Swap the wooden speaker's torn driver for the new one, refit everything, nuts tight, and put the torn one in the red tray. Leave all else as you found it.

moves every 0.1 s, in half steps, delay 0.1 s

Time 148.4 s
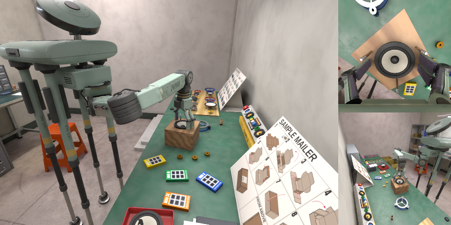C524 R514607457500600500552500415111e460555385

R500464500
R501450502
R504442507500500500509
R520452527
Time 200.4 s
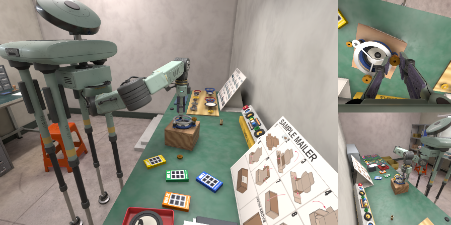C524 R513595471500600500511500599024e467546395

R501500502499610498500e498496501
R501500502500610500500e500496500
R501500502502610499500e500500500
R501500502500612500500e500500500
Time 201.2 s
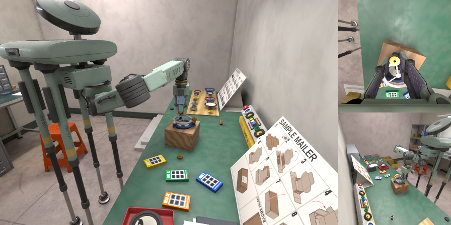C524 R512595471499600500599501484024e466544395

R502502501499612498500e502504499
R502502501499610498500e498496501
R502502501500610500500e502502499
R502502501500608500500e498496501
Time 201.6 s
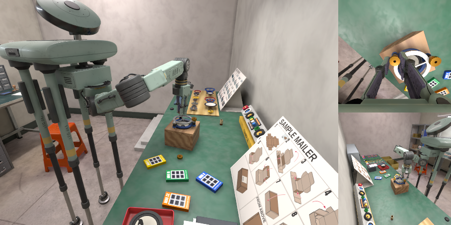C524 R512595472500600500555500417024e466544395

R502502501499612498500e502504499
R502502501499610498500e498496501
R502502501500610500500e502502499
R502502501500608500500e502504499
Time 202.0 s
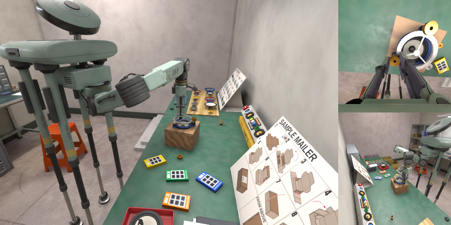C524 R512595472500600500477500403024e466543395

R502502499500610500500e504510499
R502502499500612500500e500500500
R501502502500612500500e500500500
R501502502500608500500e495488504
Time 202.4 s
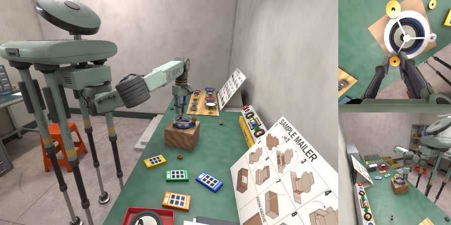C524 R513595472500600500413500450024e466544395

R501502502500604500500
R500502500500566500500
hold
R501502502500504500500
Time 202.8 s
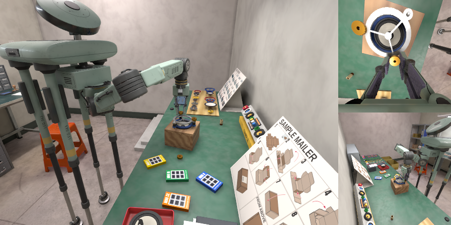C524 R513595472500600500401500515024e464540395

hold
hold
R500500500500500500500
hold
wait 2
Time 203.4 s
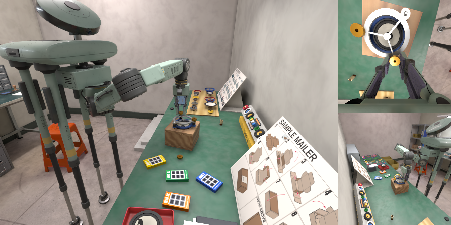C524 R513595472500600500402500518024e464539395

R501500502500484500510
R501502502500466500509
R500502500500434500500
R499500498500406500500
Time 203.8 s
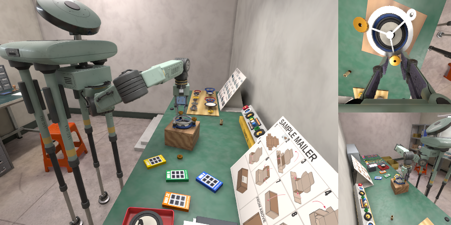C524 R513595472500600500400500500033e465540395

R500500500500392500500e522546496
R501500502500390500500
R500500500500390500500
R500500500500390500500e510522499
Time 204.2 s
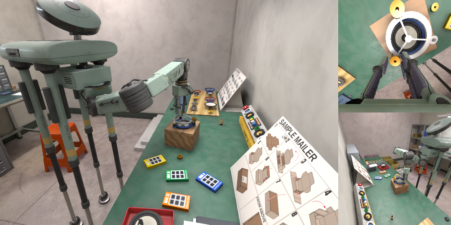C524 R513595472500600500429500429033e469549394

R500502500500390500500e504510499
R500500500500392500500e501498502
R500500500500390500500e501498502
R500500500499388498500e502504501
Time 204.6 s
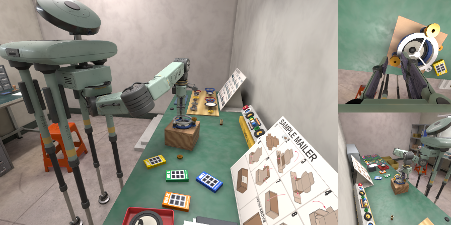C524 R513595472500600500503500400033e470552394

R500500500499390498500e500500500
R500500500500390500500e500500500
R500500500500392500500e498494501
R500500500500388500500
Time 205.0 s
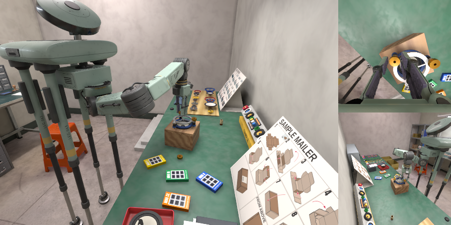C524 R513595472500600500575500434033e470552394

R500498500500390500500e501498502
R500500500500392500500e498498499
R500500500500390500500e496490499
R500500500500392500500
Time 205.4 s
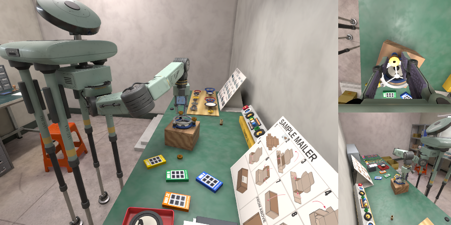C524 R513595472500600500600500509033e470552394

R500500500500392500500e501500502
R500500500500390500500e501500502
R500498500500390500500e499492502
R500500500500390500500e498496499
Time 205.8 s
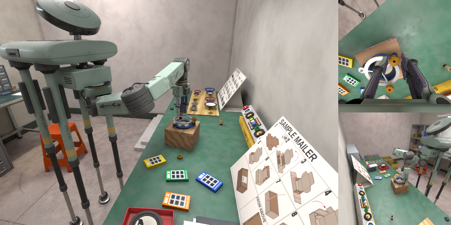C524 R513595472500600500562500579033e470552394

R500500500500390500500e502506499
R500500500500390500500e499502498
R500500500500390500500
R498500501500392500500e500498500
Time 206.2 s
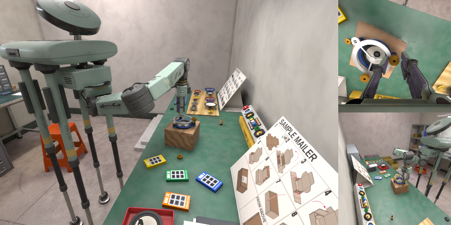C524 R513595472500600500485500599033e470552394

R500500500500392500500e501498502
R500498500499398498500
R500500500500434500500
R500502500500476500500
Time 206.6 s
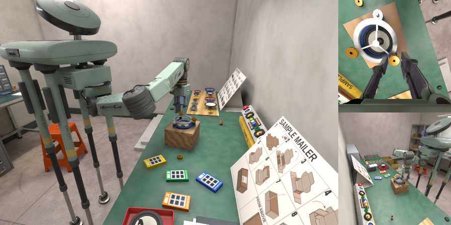C524 R513595472500600500421500562033e471555394

R500500500
hold
R500500500500504500487
R500500500500514500500
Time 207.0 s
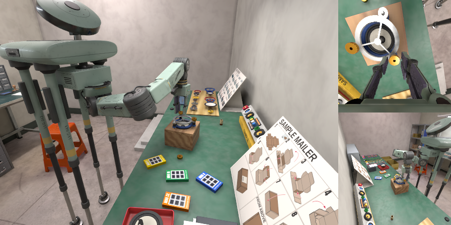C524 R513595472500600500419500558033e471556394

R500500500500530500500
R500500500500564500500
R498500501500594500500
R499500502500608500500
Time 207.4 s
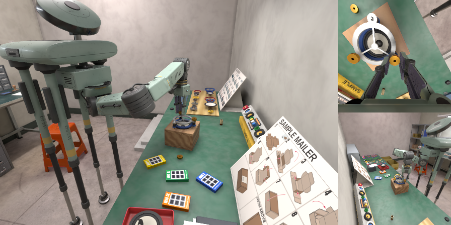C524 R513595472500600500443500582024e470553394

R499500502500610500494e480452504
R499500502500608500500
R499500502500610500500e492482502
R499500502502608499500e500502500
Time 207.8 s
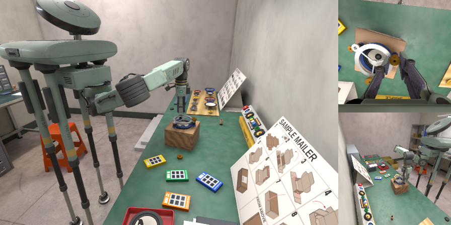C524 R513595471500600499521501598024e466544395

R499500504502608499500e501506498
R499500504502610499500e500498500
R501500504502610499500e502504499
R501500504502608499500e500500500
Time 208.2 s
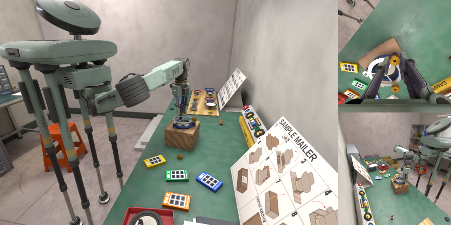C524 R513595471500600499586500552024e466544395

R501500504502610499500e500502500
R501500504502608499500e498498501
R501500504502610499500e499502498
R501500504502612499500e504508499
